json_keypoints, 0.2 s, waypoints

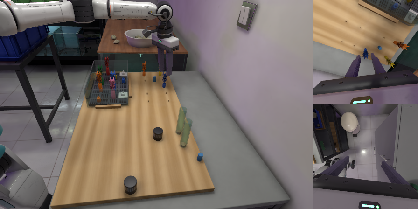R 460 -420 233, 0 0 -100, 0 -100 0, 128. L 544 583 108, 10 9 -99, -67 74 0, 42. Base. Camera 542 -206 486, -3 81 -59, 100 8 6
{"right": {"points": [459.8, -420.3, 352.7, 459.8, -346.2, 232.7, 459.8, -494.2, 232.6]}, "left": {"points": [532.1, 572.4, 226.4, 523.6, 606.2, 107.5, 565.1, 560.6, 107.6]}, "base": [0.0, 0.0, 0.000]}

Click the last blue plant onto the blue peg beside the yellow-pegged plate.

{"right": {"points": [460.1, -420.0, 352.6, 460.2, -345.9, 232.7, 460.1, -493.9, 232.6]}, "left": {"points": [531.5, 573.4, 201.5, 523.1, 607.1, 82.6, 564.6, 561.5, 82.7]}, "base": [-0.1, -0.1, 0.000]}
